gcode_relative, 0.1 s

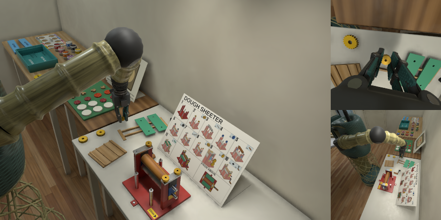R 633 208 77, -1 1 -100, 100 3 -1, 21. Base. Camera 342 -881 913, 36 73 -58, 91 -42 3

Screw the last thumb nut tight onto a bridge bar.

G91 G1 X-2.5 Y-20.4 Z12.0 A0.1 B-0.2 C5.9 S10.1
